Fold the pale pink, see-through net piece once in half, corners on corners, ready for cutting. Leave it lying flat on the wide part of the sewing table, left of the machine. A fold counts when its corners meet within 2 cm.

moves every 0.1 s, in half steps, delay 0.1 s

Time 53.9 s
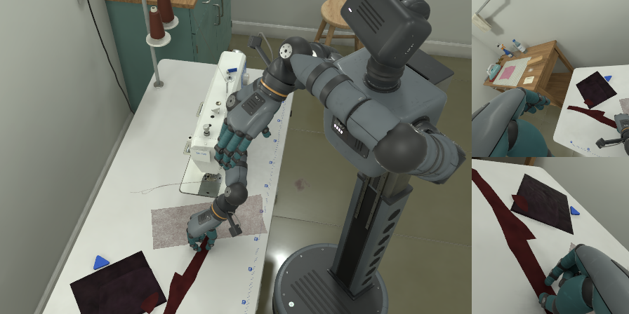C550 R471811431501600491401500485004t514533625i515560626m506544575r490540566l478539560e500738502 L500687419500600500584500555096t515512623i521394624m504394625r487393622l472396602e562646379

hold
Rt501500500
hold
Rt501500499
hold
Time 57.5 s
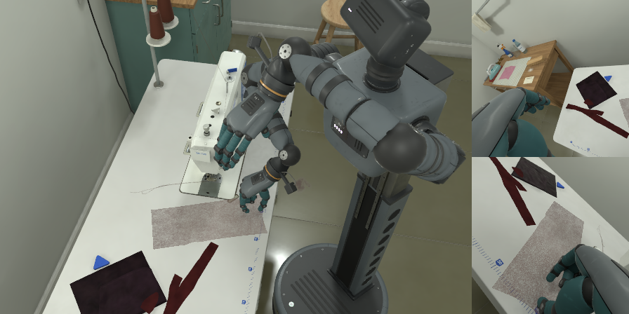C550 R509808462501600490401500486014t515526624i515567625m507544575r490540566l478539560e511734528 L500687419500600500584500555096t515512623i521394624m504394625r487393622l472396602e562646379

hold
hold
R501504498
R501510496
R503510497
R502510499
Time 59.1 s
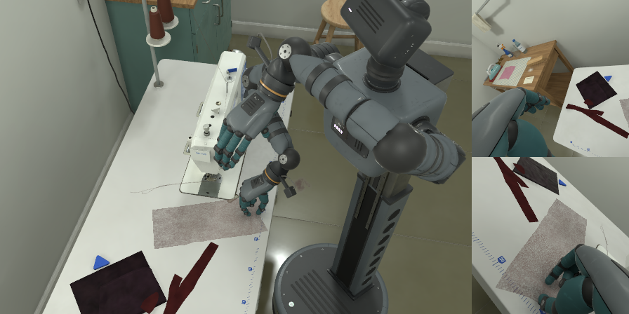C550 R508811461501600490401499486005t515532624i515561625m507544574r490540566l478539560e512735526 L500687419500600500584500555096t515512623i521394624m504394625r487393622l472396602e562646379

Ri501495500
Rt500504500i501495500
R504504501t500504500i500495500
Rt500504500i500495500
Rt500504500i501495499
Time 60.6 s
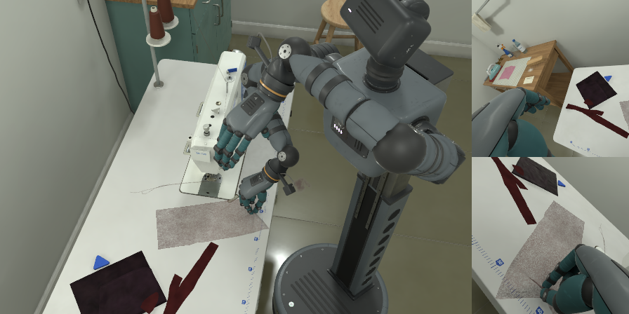C550 R507806461505599491401504486000t515539624i517552626m507544569r490540561l479539555e510733528 L500687419500600500584500555096t515512623i521394624m504394625r487393622l472396602e562646379

R466460495503500482500m500500497r500500497l500500498e465458505
R468464496503500482500m500500497l500500498
R476470496502500486500m500500497r500501497l500500498
R490482497m500500497l500501498
R499494498
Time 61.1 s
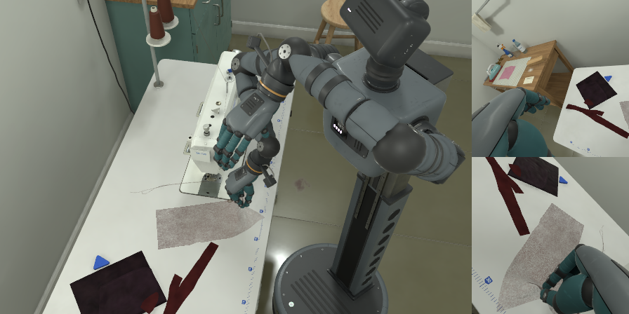C550 R500798460517598493402516486000t515539625i517551626m507544565r490540558l479540553e504724529 L500687419500600500584500555096t515512623i521394624m504394625r487393622l472396602e562646379

Rm500501498r500501499l500501499
Rl500501499
Rr499501499
Rr499501499l500501499
Rr499502499
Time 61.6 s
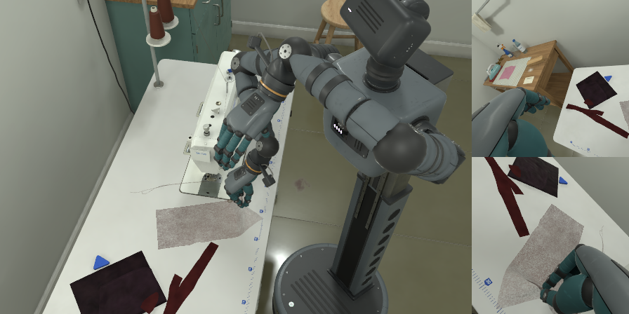C550 R500798460517598493402515486000t515539625i517551626m507545563r490542556l478541551e504725529 L500687419500600500584500555096t515512623i521394624m504394625r487393622l472396602e562646379

R504502501
hold
hold
hold
R486490496502500494500
R468478496501500488500
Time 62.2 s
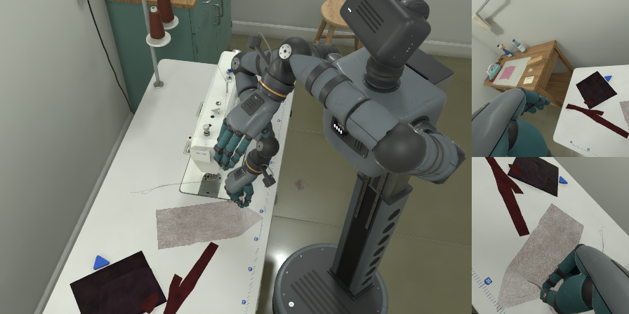C550 R500799460517598493402516486000t515539625i517551626m507545563r489543556l478542551e504724529 L500687419500600500584500555096t515512623i521394624m504394625r487393622l472396602e562646379

R452470494502500486500
R440466491503500482500
R428466489503500480500
R420470489501500480500
R416484488500500484500
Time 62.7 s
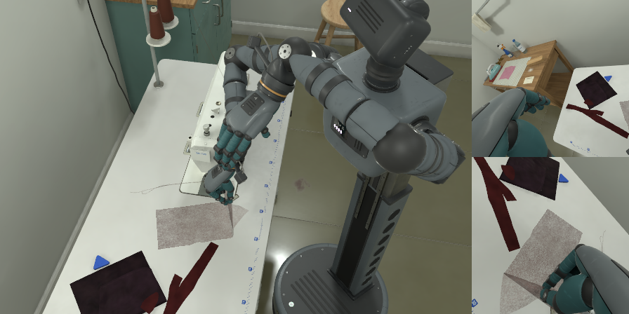C550 R484790458533594496406532487000t515539625i517551626m507545563r489543556l478542551e498716527 L500687419500600500584500555096t515512623i521394624m504394625r487393622l472396602e562646379

R414502488501500488500
R416518488502500492500
R420526489501500496500e478514451
R428532491501500498500
R437536494
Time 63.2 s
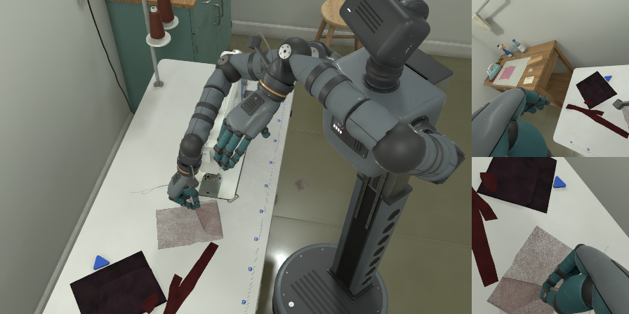C550 R460793454542590496410542487000t515539625i517552626m507545563r489543556l478542551e492720515 L500687419500600500584500555096t515512623i521394624m504394625r487393622l472396602e562646379

R452534496
R462528496502500501500
R474520497
R486512498
R494504498499500502500
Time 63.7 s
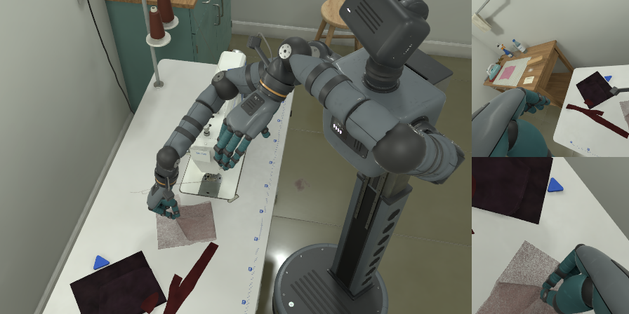C550 R448802452543590497411543487000t515539625i517552626m507545563r489543556l478542551e491724505 L500687419500600500584500555096t515512623i521394624m504394625r487393622l472396602e562646379

hold
hold
hold
hold
hold
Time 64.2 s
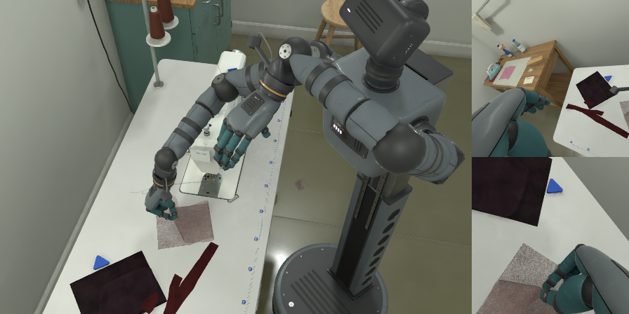C550 R447802452543590497410542487000t515539625i517552626m507545563r489543556l478542551e491724505 L500687419500600500584500555096t515512623i521394624m504394625r487393622l472396602e562646379

hold
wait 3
Rt501506498i501495498m500500502r500499502l500499501
Rt500497499i499507500m500500506r500499503l501498505
Rt500490500i498516501m500497509r500498508l500499506
Rt500489500i498515499m500499509r500499505l501498507
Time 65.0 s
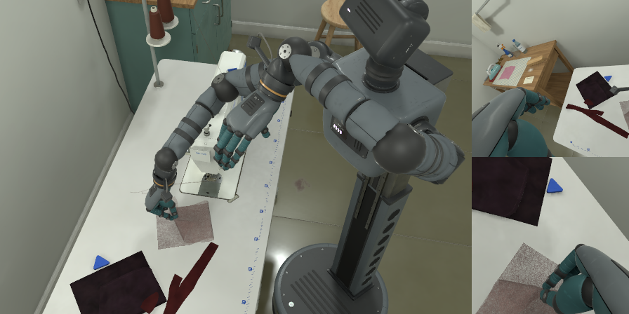C550 R448802452543590497410542487000t515538624i516553626m507544567r490542558l478540553e491724505 L500687419500600500584500555096t515512623i521394624m504394625r487393622l472396602e562646379

Rt500492500i499510499m500499504
Ri500502499m500500502r500500502
Rm500500501
R504496499t500497500i500503500r500500502
R506486500499500502500t500496500r500500502
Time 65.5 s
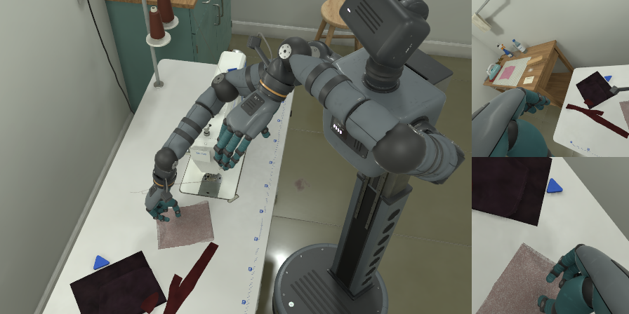C550 R448802452543590497410542487011t515528624i515565625m507543574r490541564l479539559e491724505 L500687419500600500584500555096t515512623i521394624m504394625r487393622l472396602e562646379

R508470500499500504500
R510452501498500506500r500499501
R512440501500500508500
R516432502500500508500
R516430502498500508500
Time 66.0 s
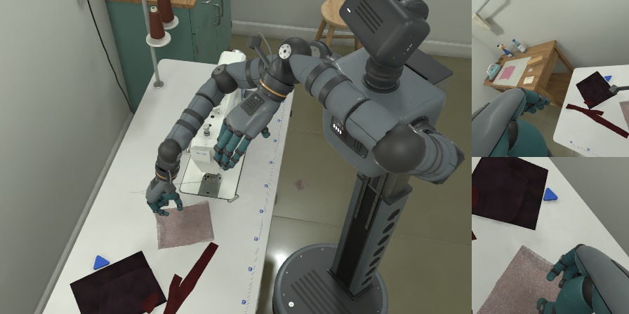C550 R450788452537593496408536486016t515525624i515569625m507543574r490540566l479539559e491718513 L500687419500600500584500555096t515512623i521394624m504394625r487393622l472396602e562646379

R512442501498500508500
R510460501
R506478500499500502500
hold
hold
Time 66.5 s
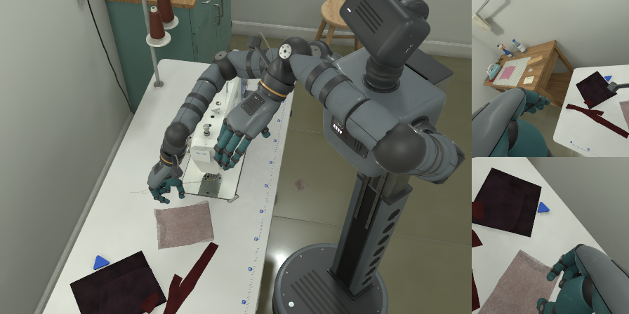C550 R451779453533594495406532486016t515525624i515569625m507543574r490540566l479539559e491715518 L500687419500600500584500555096t515512623i521394624m504394625r487393622l472396602e562646379

hold
hold
hold
hold
hold
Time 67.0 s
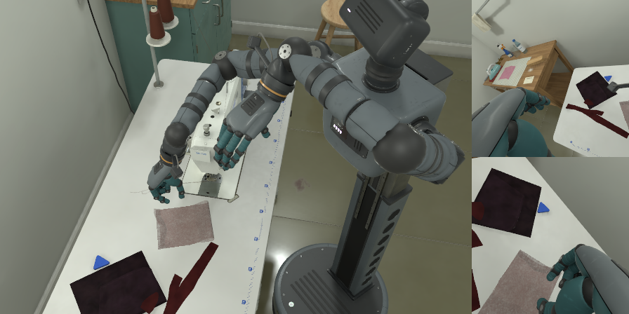C550 R451779453533594495406532486016t515525624i515569625m507543574r490540566l479539559e491715518 L500687419500600500584500555096t515512623i521394624m504394625r487393622l472396602e562646379

hold
hold
hold
hold
hold
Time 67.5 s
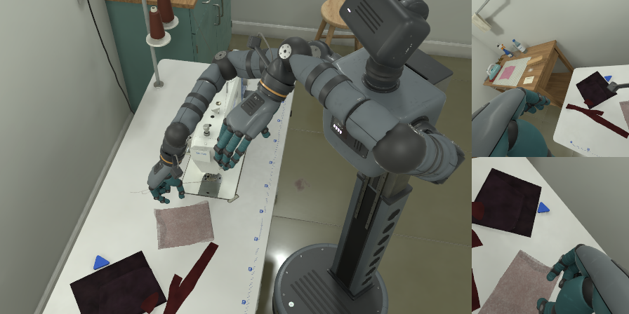C550 R451779453533594495406532486016t515525624i515569625m507543574r490540566l479539559e491715518 L500687419500600500584500555096t515512623i521394624m504394625r487393622l472396602e562646379

done
